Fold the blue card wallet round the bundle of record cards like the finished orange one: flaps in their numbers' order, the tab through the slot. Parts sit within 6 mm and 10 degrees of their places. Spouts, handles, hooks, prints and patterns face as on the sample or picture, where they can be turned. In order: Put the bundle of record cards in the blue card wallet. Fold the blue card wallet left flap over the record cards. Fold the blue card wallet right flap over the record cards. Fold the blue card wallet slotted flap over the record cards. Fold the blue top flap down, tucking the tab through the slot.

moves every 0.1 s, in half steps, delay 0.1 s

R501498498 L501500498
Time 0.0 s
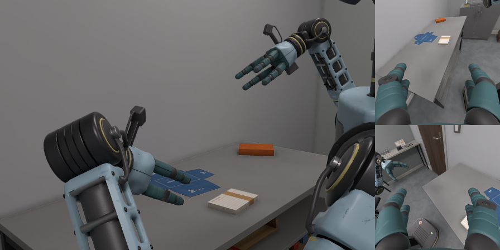C511 R542517491420554472479519596112t519434631i519566631m481566631r481434631e623554505 L481553400521548585592519467112t519566631i519434631m481434631r481566631e505582315

R501492498 L501494498
R502480496e500480500 L501480498e497480501
R502462496e500464500 L502462496e500464500
R503452497e501452498 L503450497e503452499
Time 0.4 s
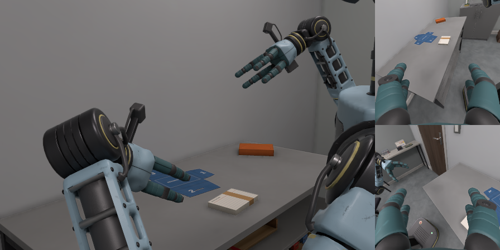C511 R542515491420554472479519596112t519434631i519566631m481566631r481434631e623553506 L481551400521548585592519467112t519566631i519434631m481434631r481566631e504582316

R503454497e501456498 L503454497e503452499
R503468499e501468498 L503468499e503466499
R501484498 L501486498
hold
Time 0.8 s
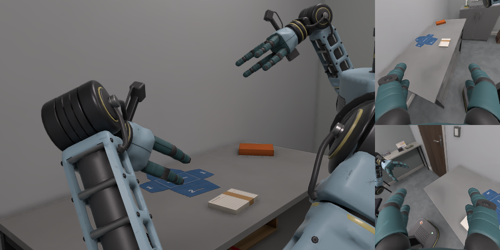C511 R542508491420554472479519596112t519434631i519566631m481566631r481434631e623545505 L481543400521548585592519467112t519566631i519434631m481434631r481566631e505573315

hold
hold
hold
B501496497
B504485489
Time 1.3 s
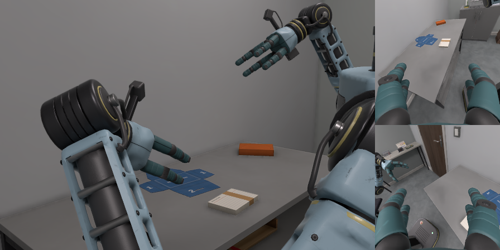C511 R542508491420554472479519596112t519434631i519566631m481566631r481434631e623545505 L481543400521548585592519467112t519566631i519434631m481434631r481566631e505573315

B508471478
B511458468
B512450461
B512448460
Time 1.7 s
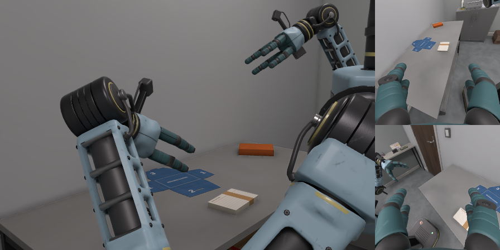C511 R552507507419554478486519597112t519434631i519566631m481566631r481434631e632545514 L484543421527548584590519460112t519566631i519434631m481434631r481566631e503573332

B511452464
B509462471
B506477481
hold
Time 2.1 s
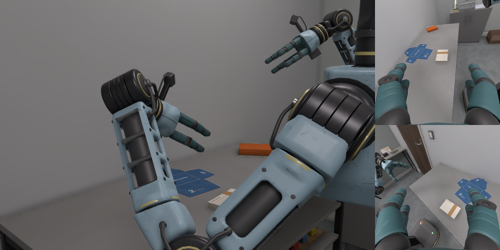C511 R570508531417553486496519598112t519434631i519566631m481566631r481434631e650545529 L494543452535549580585519451112t519566631i519434631m481434631r481566631e502573361

hold
hold
hold
hold
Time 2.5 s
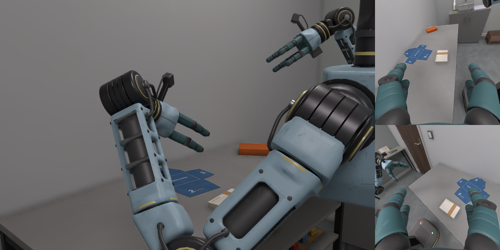C511 R569507529417554487496518598112t519434631i519566631m481566631r481434631e652544531 L493543451536548580585519451112t519566631i519434631m481434631r481566631e502573364

hold
hold
hold
hold
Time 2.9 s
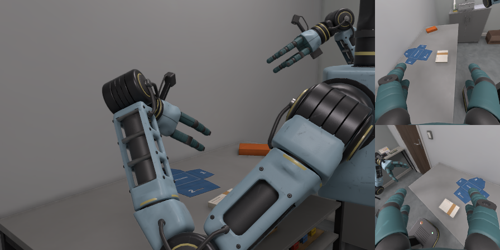C511 R570508531417554487497519598112t519434631i519566631m481566631r481434631e652545530 L493543453536548580585519451112t519566631i519434631m481434631r481566631e502573365

B503495496
B509484487
B516470475
B522459466
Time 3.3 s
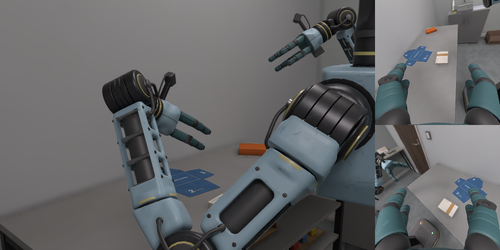C511 R572507534416554489499518598112t519434631i519566631m481566631r481434631e654544533 L494543458538547580584519449112t519566631i519434631m481434631r481566631e501573369

B526452461
B527451460
B524456463
B518465471
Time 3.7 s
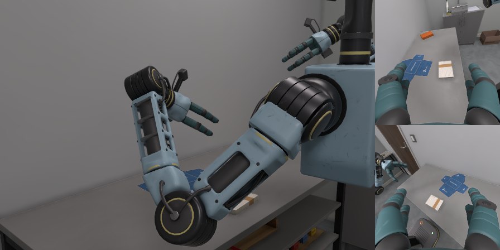C511 R589508562416554498510519598112t519434631i519566631m481566631r481434631e669544547 L503543495547548574577518439112t519566631i519434631m481434631r481566631e499573402

B511478482
hold
hold
hold
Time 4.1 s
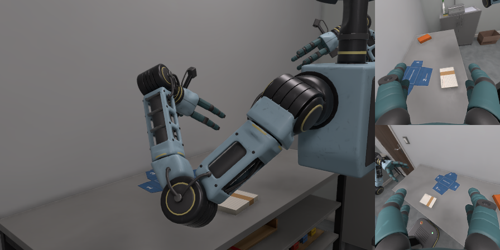C511 R597508570415553502515519597112t519434631i519566631m481566631r481434631e678544555 L508543507550548572574519436112t519566631i519434631m481434631r481566631e499573419

hold
hold
hold
hold
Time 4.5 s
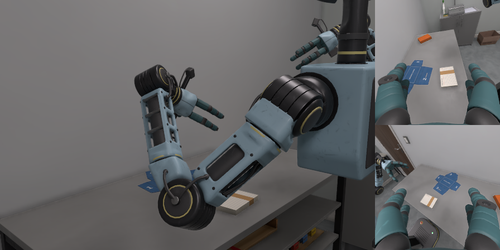C511 R596508570416554502515519597112t519434631i519566631m481566631r481434631e677544554 L507543507550548572575519436112t519566631i519434631m481434631r481566631e499573419

hold
hold
hold
hold
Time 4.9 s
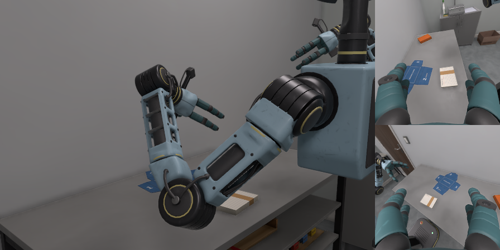C511 R596507569416554502515519597112t519434631i519566631m481566631r481434631e677545554 L507543506550548572575519436112t519566631i519434631m481434631r481566631e499573419

hold
hold
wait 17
L499502502498498499500
L493516517488488493500
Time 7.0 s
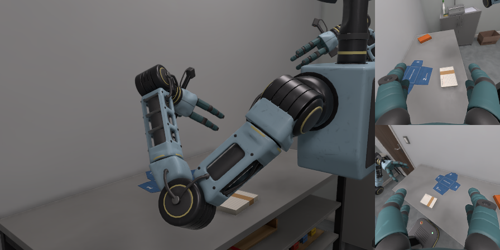C511 R596508570416554502515519597112t519434631i519566631m481566631r481434631e677544554 L507543507550548572575519436112t519566631i519434631m481434631r481566631e499573419

L484538543473474486500
L472568571457454477500
L459596589443434476500e478476530
L446624596436416477500e474470535
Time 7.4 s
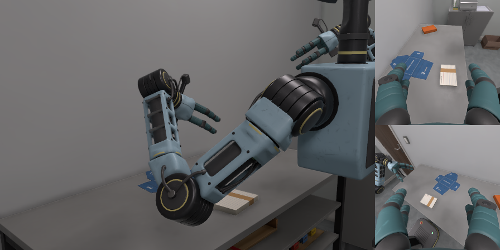C511 R596507570416554502515519597112t519434631i519566631m481566631r481434631e677544554 L504552515542557571586500449112t519566631i519434631m481434631r481566631e498572421

L431642590437400484500e472464536
L416652575445392496500e474464535
L403644554459390509500e478462532
L399624533472400519500e479462528
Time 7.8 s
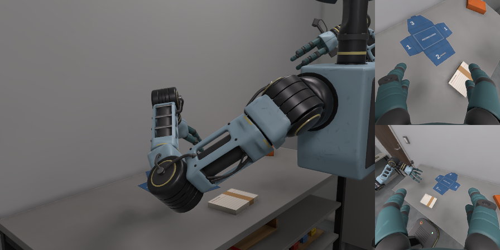C511 R596508570416554502515519597112t519434631i519566631m481566631r481434631e677544554 L490577531509580560598482510112t519566631i519434631m481434631r481566631e493566428

L402598515487414525500e482466521
L416570503495434526500e487474516
L438542497501456522500e491482511
L465520496501476513500e495490507
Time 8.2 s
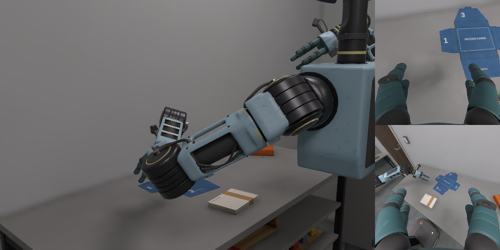C511 R596508570416554502515519597112t519434631i519566631m481566631r481434631e677545554 L473595534471583547582497557112t519566631i519434631m481434631r481566631e490560432

L485506496501490507500
hold
hold
hold
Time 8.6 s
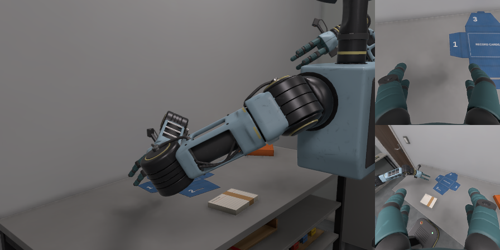C511 R596508570416554502515519597112t519434631i519566631m481566631r481434631e677545554 L470596534464582545578500562112t519566631i519434631m481434631r481566631e489559433

hold
hold
L502498496
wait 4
R499500497497502501500
R497506503491504501500
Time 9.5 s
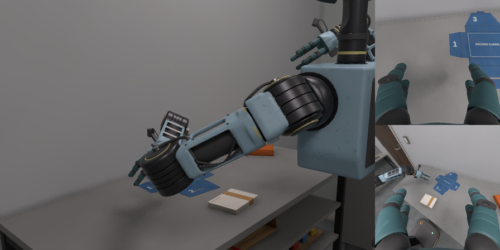C511 R596508570416554502515519597112t519434631i519566631m481566631r481434631e677545554 L470596534464582545578500562112t519566631i519434631m481434631r481566631e489559433

R492514508480508500500e492510503
R486524513470510500500e487516505
R478534517460514498500e481522509
R470542520450518496500e476528511
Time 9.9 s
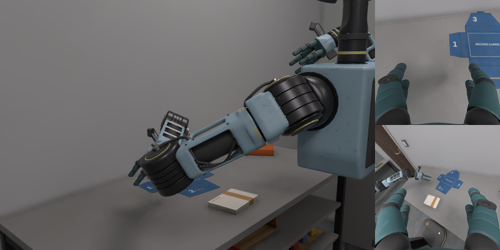C511 R595511572416554499519532593112t519434631i519566631m481566631r481434631e676546555 L470596534464581545578500562112t519566631i519434631m481434631r481566631e489559433

R461552520441522494500e468534513
R450560515433524493500e459536515
R437568510427524488500e451538518
R424574500423524482500e443536521
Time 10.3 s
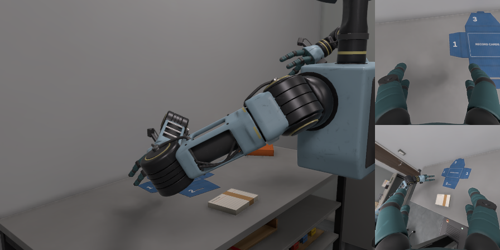C511 R587521575417555490532562571112t519434631i519566631m481566631r481434631e671552557 L470596534464582545578500562112t519566631i519434631m481434631r481566631e489559433

R412580488421524475500e433534524
R398584474422524469500e426532525
R388586456423522461500e419526526
R383586437428522454500e410520527
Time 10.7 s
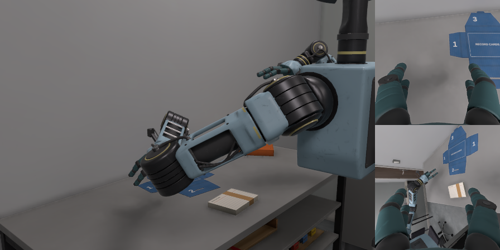C511 R571535573424559473552580529112t519434631i519566631m481566631r481434631e660558561 L470596534464582545578500562112t519566631i519434631m481434631r481566631e489559433

R382584419436522446500e404512526
R386584405447522440500e400502525
R395584396458524436500e399492522
R408586391470526433500e400484520
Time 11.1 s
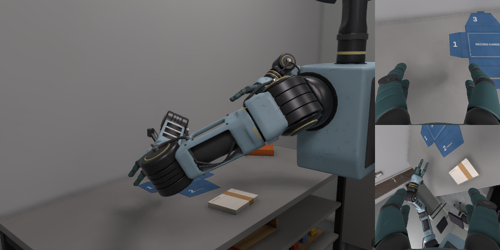C511 R550551559441569457578562492112t519434631i519566631m481566631r481434631e643560565 L470596534464582545578500562112t519566631i519434631m481434631r481566631e489559433

R424588393484528432500e403474517
R440588400498530434500e407466514
R456586414510532437500e413460510
R472586429518534443500e421458507
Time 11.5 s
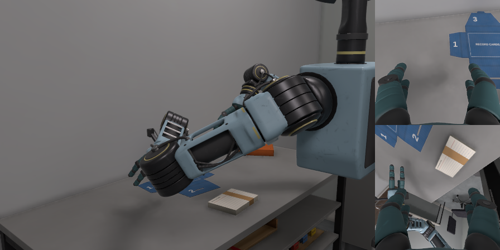C511 R537567540466584458593524473112t519434631i519566631m481566631r481434631e626557568 L470596534464582545578500562112t519566631i519434631m481434631r481566631e489559432

R485582448524534449500e430456505
R495576465529534458500e438456502
R502566481532532466500e448458499
R505558493533530473500e455460498
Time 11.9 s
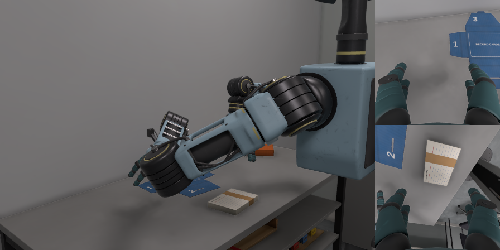C511 R535583532488596477589500455112t519434631i519566631m481566631r481434631e613549569 L470596534464582545578500562112t519566631i519434631m481434631r481566631e489559432

R508548501531526478500e462466497
R508536506526522485500e472470499
R508526508520516489500e479480498
R506514507513510495500e486486498
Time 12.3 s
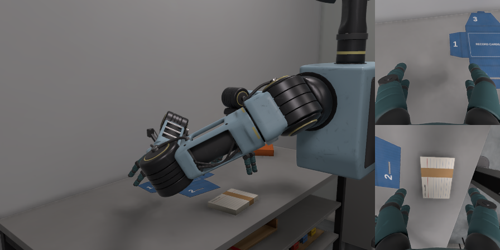C511 R536591533498600496581499441112t519434631i519566631m481566631r481434631e606543569 L470596534464582545578500562112t519566631i519434631m481434631r481566631e489559432

R505506504
hold
R503500499
hold
hold
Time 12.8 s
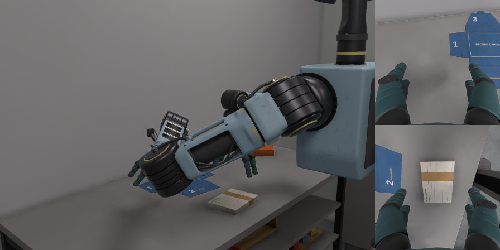C511 R536593534500600500579500439112t519434631i519566631m481566631r481434631e604541569 L470596534464581545578500562112t519566631i519434631m481434631r481566631e489559432

hold
hold
R503498499
R503498497
hold
hold
R503498499
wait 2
R503516499 L501508498t500490500i500510500m500510500r500490500
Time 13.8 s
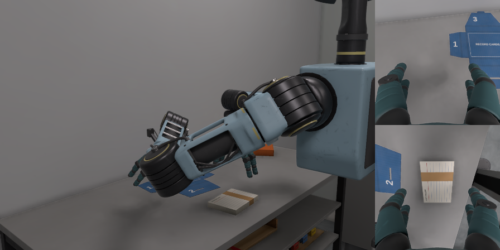C511 R537592533500600500579500439112t519434631i519566631m481566631r481434631e605541569 L470596534464582545578500562112t519566631i519434631m481434631r481566631e489559432

R503538499 L503520499t500488500i500512500m500512500r500488500
R503568499 L503534499t500489500i500511500m500512500r500489500
R502584501 L503542499t500489500i500511500m500511500r500489500
R503580499 L503542499t500489499i500511500m500511500r500489500
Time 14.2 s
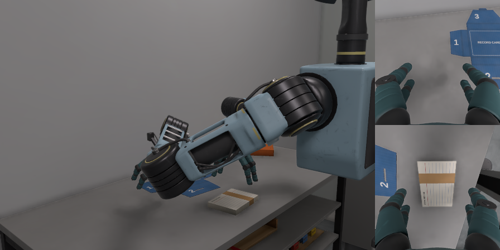C511 R537600533500600500579500439112t519434631i519566631m481566631r481434631e605543568 L470600534464582545578500562092t519554631i519445631m481446631r481555631e490560432

R503564499 L503534497t500489495i500511497m500511496r500489497
R503538499502500501500 L503520497t500488488i500511491m500511491r500489491
L503506499t500484482i500514485m500514484r500486485
Lt500486485i500515483m500515484r500485483
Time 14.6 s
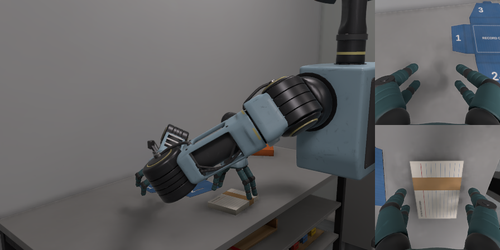C511 R537611533500600500579500439112t519434631i519566631m481566631r481434631e605548567 L470606534464582545578500562064t519539624i519459627m481459627r481541627e491562432

R501498498500500500500 Lt500490489i500512486m500512486r500488486
Lt500491494i500509490m500509490r500491490
Lt500491497i500509494m500508494r500492494
Lt500497499i500509497m500509497r500491497
